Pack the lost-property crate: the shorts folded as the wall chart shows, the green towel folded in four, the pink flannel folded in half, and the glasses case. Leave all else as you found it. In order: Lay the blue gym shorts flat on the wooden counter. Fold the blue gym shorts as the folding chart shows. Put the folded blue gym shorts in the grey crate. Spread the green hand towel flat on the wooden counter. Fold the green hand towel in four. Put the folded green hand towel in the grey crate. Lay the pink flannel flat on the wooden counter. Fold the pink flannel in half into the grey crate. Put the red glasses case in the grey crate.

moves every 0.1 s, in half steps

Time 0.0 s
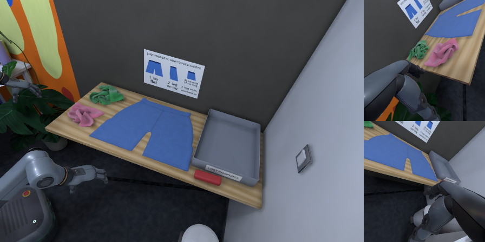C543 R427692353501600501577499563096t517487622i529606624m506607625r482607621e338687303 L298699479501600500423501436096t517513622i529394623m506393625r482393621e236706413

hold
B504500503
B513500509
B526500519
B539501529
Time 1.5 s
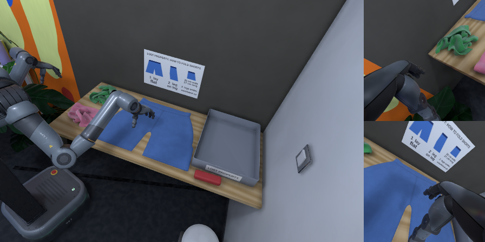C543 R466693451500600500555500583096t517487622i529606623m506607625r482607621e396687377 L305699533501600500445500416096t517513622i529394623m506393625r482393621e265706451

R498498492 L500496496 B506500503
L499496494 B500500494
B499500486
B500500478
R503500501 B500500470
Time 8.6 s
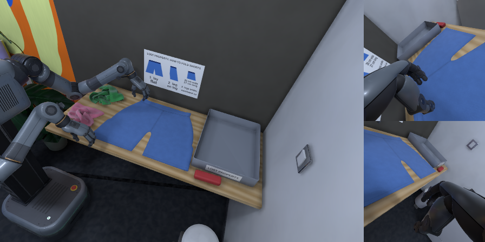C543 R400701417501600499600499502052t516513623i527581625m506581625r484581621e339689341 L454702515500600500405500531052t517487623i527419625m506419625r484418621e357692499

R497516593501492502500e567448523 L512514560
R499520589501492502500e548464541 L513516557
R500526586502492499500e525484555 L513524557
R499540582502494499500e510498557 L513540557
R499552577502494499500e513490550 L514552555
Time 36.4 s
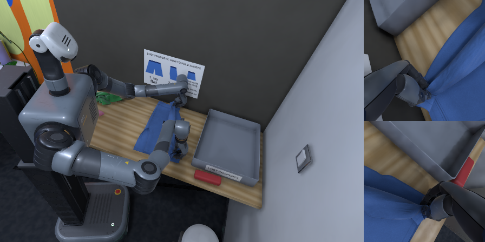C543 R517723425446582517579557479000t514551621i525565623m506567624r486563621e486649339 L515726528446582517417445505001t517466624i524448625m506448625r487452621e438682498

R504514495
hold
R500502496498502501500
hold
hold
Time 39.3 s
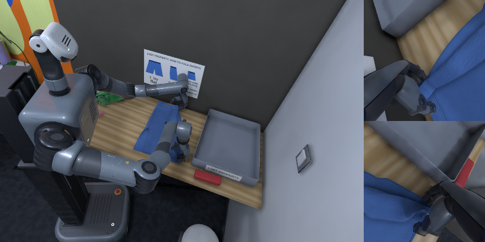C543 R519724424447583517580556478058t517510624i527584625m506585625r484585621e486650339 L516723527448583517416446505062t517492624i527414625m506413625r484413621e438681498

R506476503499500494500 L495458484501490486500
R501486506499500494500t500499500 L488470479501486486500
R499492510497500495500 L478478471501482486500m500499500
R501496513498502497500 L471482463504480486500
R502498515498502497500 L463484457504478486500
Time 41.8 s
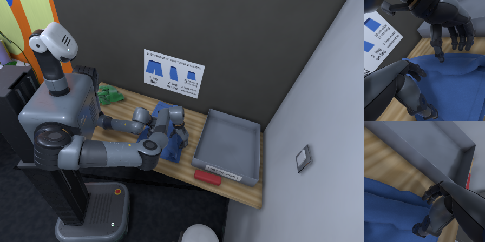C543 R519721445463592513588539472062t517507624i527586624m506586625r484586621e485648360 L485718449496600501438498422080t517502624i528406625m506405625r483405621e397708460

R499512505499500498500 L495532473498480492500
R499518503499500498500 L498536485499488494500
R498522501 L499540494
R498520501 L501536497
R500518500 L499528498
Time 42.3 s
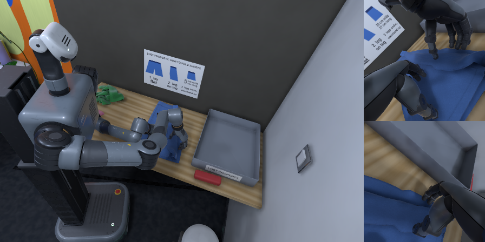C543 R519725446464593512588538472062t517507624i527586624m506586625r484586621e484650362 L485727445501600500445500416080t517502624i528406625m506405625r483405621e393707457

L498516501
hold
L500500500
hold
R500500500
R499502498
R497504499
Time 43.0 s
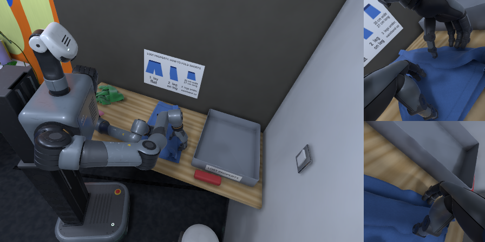C543 R519727446464593512588538472062t517507624i527586624m506586625r484586621e484651362 L484729445501600500445500416080t517502624i528406625m506405625r483405621e392707457

R498504501
R498504501
R500504500
R500504500
R500504500
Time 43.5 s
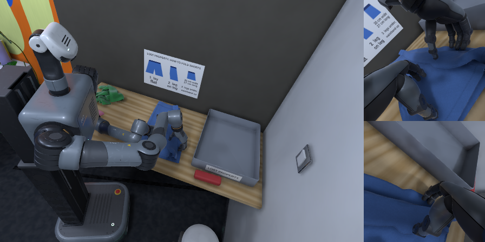C543 R519728446464593512588538472062t517507624i527586624m506586625r484586621e483652362 L484729445501600500445500416080t517502624i528406625m506405625r483405621e392707457

R498504501
R498504501
R500504500
R499504498
R497504499
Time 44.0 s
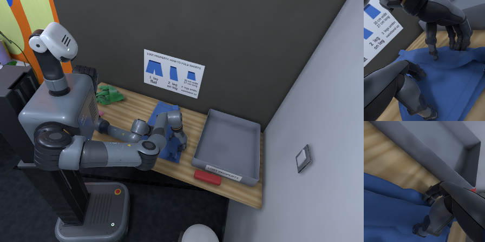C543 R519729446464593512588538472062t517507624i527586624m506586625r484586621e483652363 L484729445501600500445500416080t517502624i528406625m506405625r483405621e392707457

R498504501
R498504501
R498506501
hold
R500500500i500501500
hold
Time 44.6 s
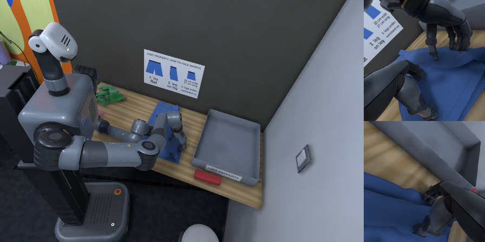C543 R518730446465593512588537472062t517507624i527585624m506586625r484586621e483652363 L484729445501600500445500416080t517502624i528406625m506405625r483405621e392707457

hold
Ri500501501
hold
Ri500502500
Ri500502500
hold
Ri500502500
L500502500
hold
L500502500
L500502500
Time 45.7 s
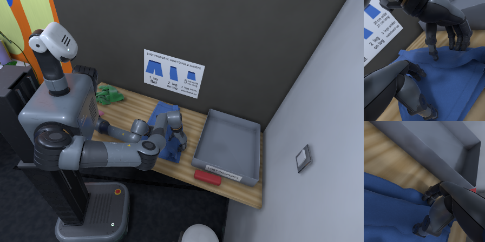C543 R518729446464593512588538472062t517507624i527586625m506586625r484586621e483652363 L484730445501600500445500416080t517502624i528406625m506405625r483405621e392707457

Ri500502499
L500502500
hold
Ri500502500 L500502500
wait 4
L498502501
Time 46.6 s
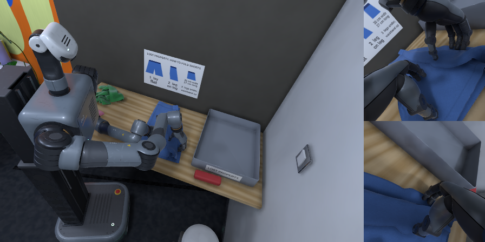C543 R518730446464593512588538472063t517507624i527586624m506586625r484586621e483652363 L484730445501600500445500416080t517502624i528406625m506405625r483405621e392707457

L497502502
Ri500501501 L492502502
L490502503
L489502504
L489502504
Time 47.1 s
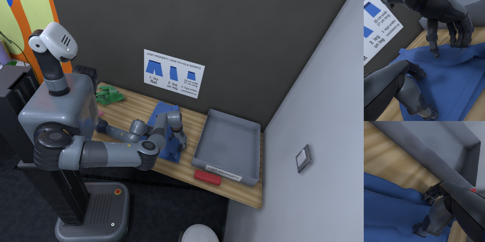C543 R518729446464593512588538472062t517507624i527586625m506586625r484586621e483652363 L482731446501600500445500416080t517502624i528406625m506405625r483405621e389707458

L489502504
L489502504
L487502505
Ri500502499 L489502504
L490502503
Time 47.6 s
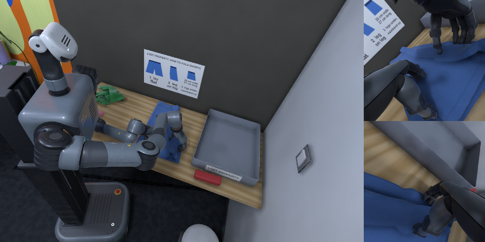C543 R518729446465593512588537472062t517507624i527586625m506586625r484586621e483652363 L479731447501600500445500416080t517502624i528406625m506405625r483405621e386706459

L490504503
L492502502
hold
L500500500
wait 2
L502498499
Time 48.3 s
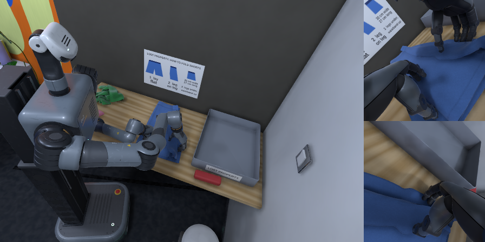C543 R518730446464593512588538472062t517507624i527586624m506586625r484586621e483652363 L477732447501600500445500416080t517502624i528406625m506405625r483405621e384706460

L506498499
Ri500502501 L511496496
L515496494
L519498493501500502500
Ri500502500 L522498494
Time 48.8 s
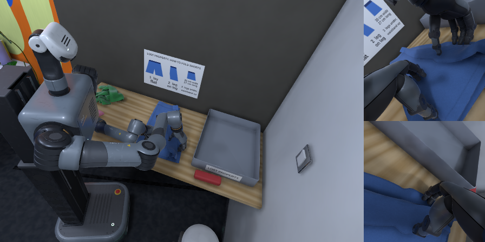C543 R518729446464593512588537472062t517507624i527586625m506586625r484586621e483652363 L480731446500600500445500416080t517502624i528406625m506405625r483405621e388706458

R500502500 L522498494
L518502494
L511502496
Ri500502499 L508502498
hold
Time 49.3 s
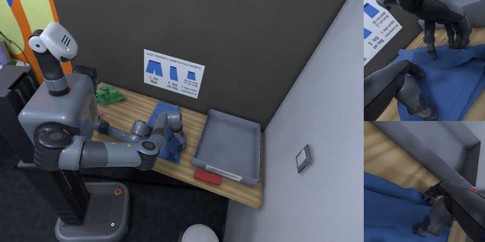C543 R518729446464593512588537472062t517507624i527586625m506586625r484586621e483652363 L485731445500600500445500416080t517502624i528406625m506405625r483405621e392707457

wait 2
Ri500501500 L500500500
L500502500
hold
L502504499
hold
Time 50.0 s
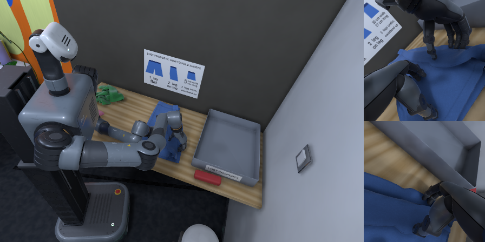C543 R518730446464593512588538472063t517507624i527586624m506586625r484586621e483652363 L485732445500600500445500416080t517502624i528406625m506405625r483405621e392707457

L500502500
L500504500
Ri500501501
L500504500500498500500
hold
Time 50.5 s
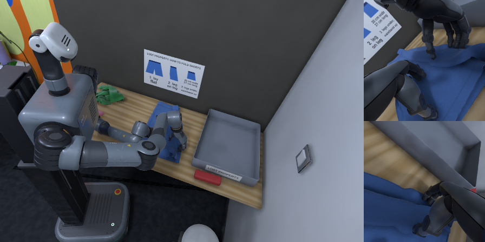C543 R518729446464593512588538472062t517507624i527586625m506586625r484586621e483652363 L485733445500600500446500416080t517502624i528406625m506405625r483405621e392707457

Ri500501500 L500504500
hold
L500504500
hold
L500504500
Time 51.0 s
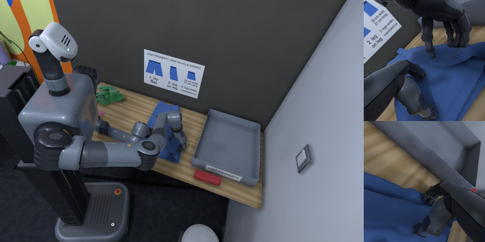C543 R518729446464593512588537472062t517507624i527586625m506586625r484586621e483652363 L485733445500600500446500416080t517502624i528406625m506405625r483405621e392707456

Ri500501499 L502504499
R500500500 L500500500
Lt500499500
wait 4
Ri500500501
hold
L498500501
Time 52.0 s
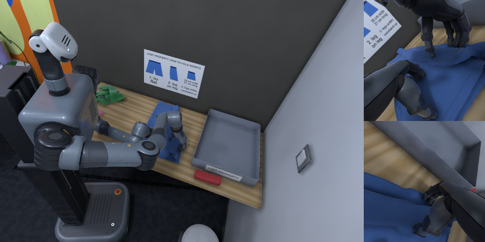C543 R518729446464593512588538472062t517507624i527586625m506586625r484586621e483652363 L485733445500600500446500416080t517502624i528406625m506405625r483405621e392707456

L497502502t501500499
L492502502
L490502503
L489502504
L489502504
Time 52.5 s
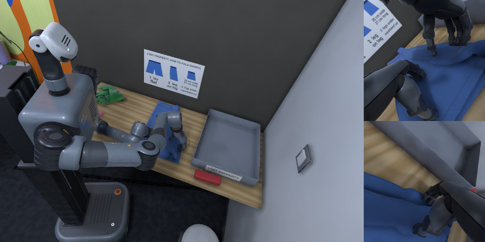C543 R518729446464593512588538472062t517507624i527586625m506586625r484586621e483652363 L483734445500600500446500416080t518501623i528406625m506405625r483405621e389707457

Ri500501499 L489502504t499500501
L489502504
L489502504
L488502503
L489502502t499500500
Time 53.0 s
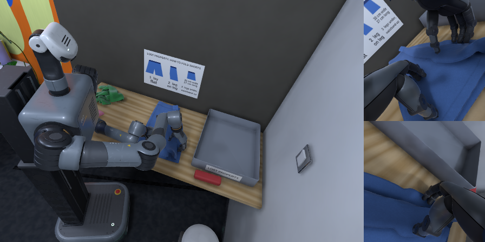C543 R518729446464593512588538472063t517507624i527586624m506586625r484586621e483652363 L480734446500600500446500416080t518501624i528405625m506404625r483405621e386706458

L490502503
L490502503m500501499
L492502502t498500500
Ri500500501 L495502503t498501500m500501500
L497500502
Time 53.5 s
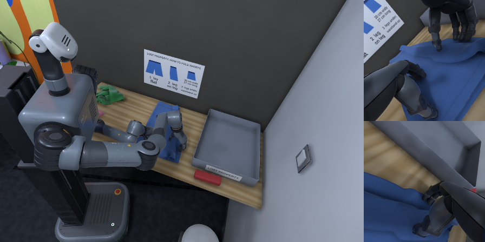C543 R518729446464593512588538472063t517507624i527586624m506586625r484586621e483652363 L478734447500600500446500416080t517501624i528405624m506405624r483405621e384706459

hold
hold
L501494502500504500500i500502500m500502500r500501500
L500486504500510500500t501495500i499508500m500507500r501507500
L501478506499514498500t501489500i499513500m500512500r501512500
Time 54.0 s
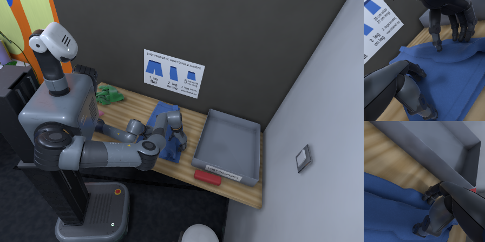C543 R518729446464593512588538472062t517507624i527586625m506586625r484586621e483652363 L478732447500600500443500418076t516501624i528408625m506408624r483407621e384706460

L502472508500518500500i499513500m500512500r501512500
Ri500500499 L502476508500524500500t500490499i499512500m500512500r501512500
L502484508500528500500t500490500i500505500m500505500r500505500
L502494508500528500500t500491500i500504500m500505500r500505500
L502498508500528500500i500504500m500502500r500504500
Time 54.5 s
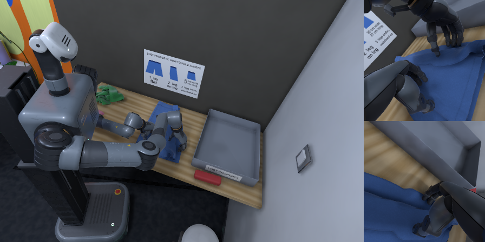C543 R518729446464593512588538472062t517507624i527586624m506586625r484586621e483652363 L479727449500600500426500433045t517485624i526424625m506422624r485422621e382704467

L502500508500528500500t501480497i499514498m500508499r500503500
L502500508500528500500t500498500i500501500m500502500e489486541
L502500508500528500500t500503500i500496500
L504500507500528500500
L504502507500528500500
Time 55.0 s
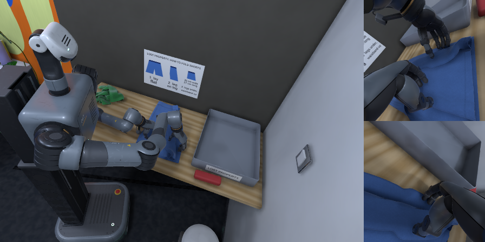C543 R518729446464593512588538472062t517507624i527586624m506586625r484586621e483652363 L479727451500600500411500454038t517480623i526426624m506426624r485425621e379701477

L502500508500528500500
L501500506500528500500
L503500505500528500500
L503500505500528500500
L503500505500528500500
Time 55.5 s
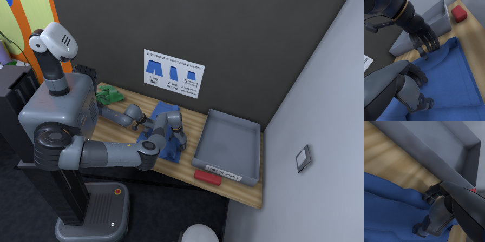C543 R518729446464593512588538472062t517507624i527586624m506586625r484586621e483652363 L480727452500600500403500477039t517481623i526425624m506426624r485425621e377696486

L502500503500528500500
L502502503500526500500e502478538
L502502503500524500500
L501500502500522500500
L503500501500518500500
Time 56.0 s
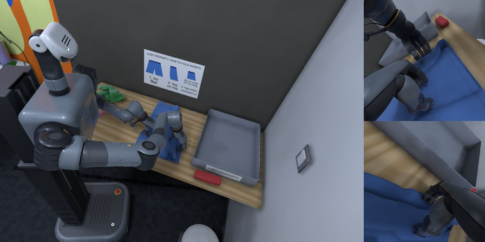C543 R518729446464593512588538472062t517507624i527586624m506586625r484586621e483652363 L481728453500600500400500503039t517481623i526425624m506426624r485425621e377691495

L502500499500512500500
L500500500
hold
hold
hold
L500502500
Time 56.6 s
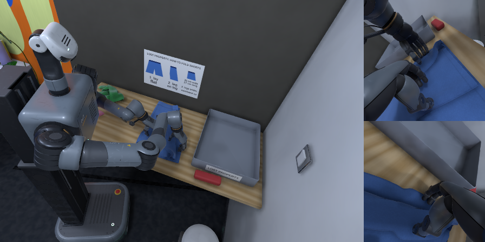C543 R518729446464593512588538472062t517507624i527586624m506586625r484586621e483652363 L481728453500600500400500509039t517481623i526425624m506426624r485425621e378690497

L500504500
L499508498
L499510498
L498512501
L498514501
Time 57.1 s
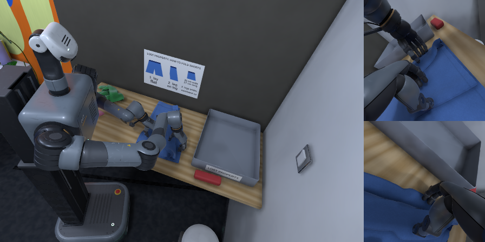C543 R518729446464593512588538472062t517507624i527586624m506586625r484586621e483652363 L480730453500600500400500509039t517481623i526425624m506426624r485425621e377690496

L498514501
L499512498
L499508498
L500506500
hold
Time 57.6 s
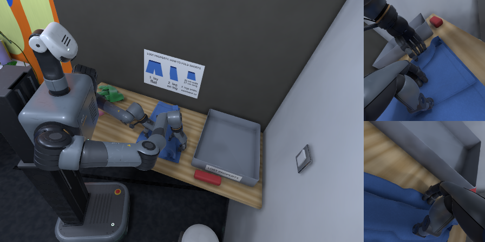C543 R518729446464593512588538472062t517507624i527586624m506586625r484586621e483652363 L480733453500600500400500509039t517481623i526425624m506426624r485425621e376690496

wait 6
L500502500
L500504500
L500504500
L500504500
Lm500499500
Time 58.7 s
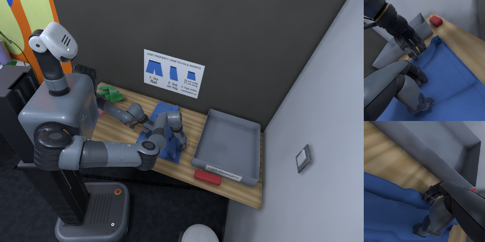C543 R518729446464593512588538472062t517507624i527586624m506586625r484586621e483652363 L480733453500600500400500509039t517481623i526425624m506426624r485425621e376690495

hold
Li500500501
Lm500499501
hold
L498504501
Li500499500
L500504500501500502500
Lt500500501
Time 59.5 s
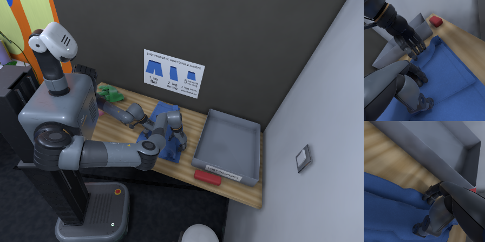C543 R518729446464593512588538472062t517507624i527586624m506586625r484586621e483652363 L480733453501600500400501509039t517481623i526425625m506425625r485425621e376690495

Lm500499500
Lt500495500i499505500m500505500r500505500
Lt500494500
Lt500494500i499506500m500505500r500505500
L498502501t500495500i499507500m500506500r500505500
L498504501t500495500m500506500r500505500
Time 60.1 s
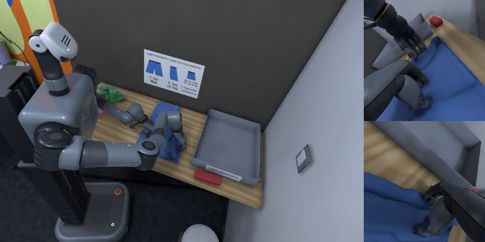C543 R518729446464593512588538472062t517507624i527586624m506586625r484586621e483652363 L480733453501600500400501509029t517475624i526430625m506431625r485431621e376690495

Lt500495499i499508499m500506499r500505500
L498504501t500495499i499508499m500506499r500505500
Lt500495500m500505500r500505500
Li499507499m500505500r500505500
Lt500496500i499507499m500505500r500505500
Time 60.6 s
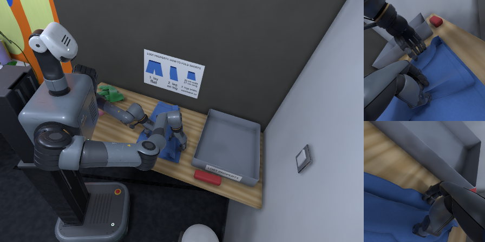C543 R518729446464593512588538472062t517507624i527586624m506586625r484586621e483652363 L480733453501600500400501509015t517469624i525438625m506439625r486439621e376690495

Lt500495500m500505500r500505500
Lt500494500i500505500m500505500r500505500
Lt500494500i500505500m500506500r501506500
Lt500493499i499506499m500506499r501506500
Lt501492499i499507499m500507499r501506500
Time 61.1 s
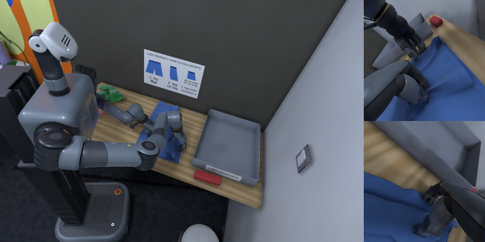C543 R518729446464593512588538472062t517507624i527586624m506586625r484586621e483652363 L480733453501600500400501509006t516465624i524443625m506444626r487446621e377690495

Lt501494499i499507499m500507499r501506499
Lt501497499i499507499m500502499
Lt501495499m500504498
Lt503481494i499510496m500508496
L498504501t505467486i499517492m500512494
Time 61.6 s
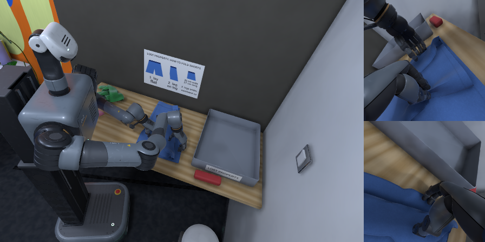C543 R518729446464593512588538472062t517507624i527586624m506586625r484586621e483652363 L481733453501600500400501509001t516464625i524447626m506446626r487452621e377690495

Lt507457477i498524487m500515492
hold
hold
Li498523488
L498504501
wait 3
L498500501
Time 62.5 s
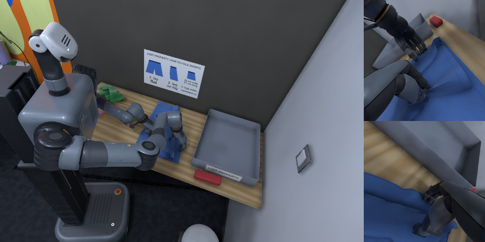C543 R518729446464593512588538472062t517507624i527586624m506586625r484586621e483652363 L481733453500600500400501509000t514461624i524448625m506446626r487452621e377690496

L496498500
L494494501
L492490502
Ri500500501 L492490502
L491492501
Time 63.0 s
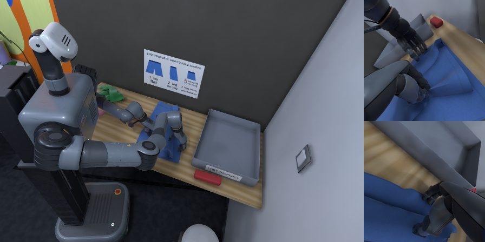C543 R518729446464593512588538472062t517507624i527586624m506586625r484586621e483652363 L479731454500600500400500509000t514461624i524448625m506446626r487452621e376689496

L489494502
L488498503
L486500504
Ri500501499 L483500503
L483500503
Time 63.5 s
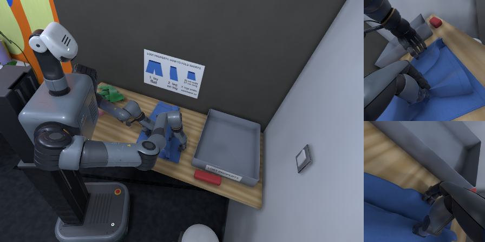C543 R518729446464593512588538472062t517507624i527586625m506586625r484586621e483652363 L475730454500600500400500509000t514461624i524448625m506446626r487452621e372687496

L483500503
L483500503
L485502502
L488506503501500502500
L489508502
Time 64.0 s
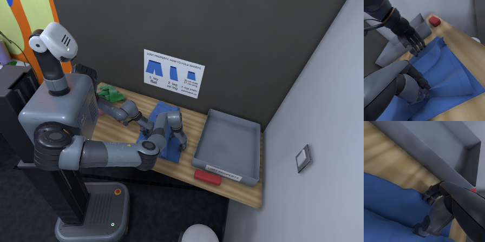C543 R518729446464593512588538472062t517507624i527586624m506586625r484586621e483652363 L471731455500600500400500509000t514461624i524448625m506446626r487452621e367685496

L492508502
L494506501
hold
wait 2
L498502501t508465482i499518491m500512494r500497501
L496502500t505487494i500500498m500497498r499491501
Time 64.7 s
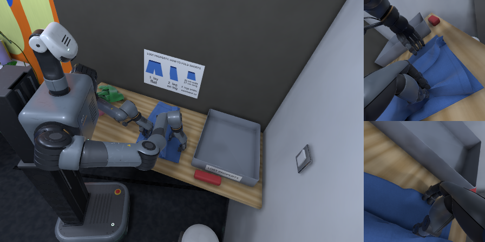C543 R518729446464593512588538472062t517507624i527586624m506586625r484586621e483652363 L470732455499600500400499509000t514461624i524448625m506446626r487452621e366684496

L494502501t503514500i502482501m500481500r498473502
L494502501t503525501i502478501m500477500r498473500
L497500502499500498500t502530501i502478499m500481499
L497500502t500516500i501487499r499492498
L494500501t500505499i501495499m500497499
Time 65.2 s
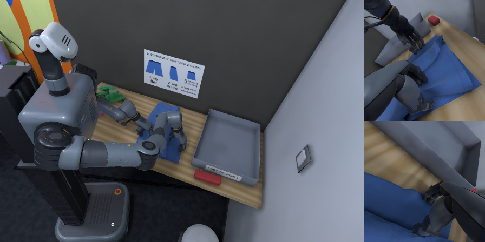C543 R518729446464593512588538472062t517507624i527586624m506586625r484586621e483652363 L469732456500600500400500509047t517486624i526423624m506422624r485423621e364683496

L494500501t500499500
L496500500
L496500500
hold
hold
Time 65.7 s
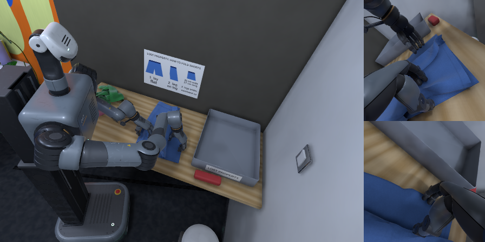C543 R518729446464593512588538472062t517507624i527586624m506586625r484586621e483652363 L468732456500600500400500509047t517485624i526422624m506421624r485421621e363682496

hold
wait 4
R500490500499500498500 L505494501502500503500t500506500i501494500m500495500r499494500
R500478500 L514486504502502508500t500508500i501492500m500493500r499492500
R498468501498500497500 L523478507503502512500
R498464501497500495500 L527474514505502516500
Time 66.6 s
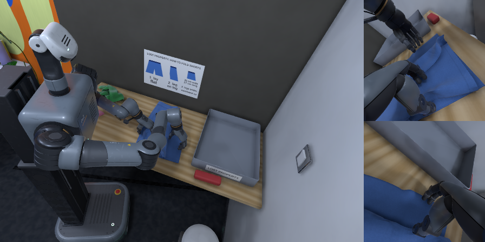C543 R518725446466593511589536471063t517507624i527586624m506586625r484586621e484651362 L470730457495600501401495509060t517491624i527415624m506415624r484414621e369684498

R494470501 L529472522506502515500
R490482503499500498500 L530476531505502513500m500499500
R484490505 L532478542503502512500
R481492507 L531480549502502511500
R475494508 L531482556502502508500
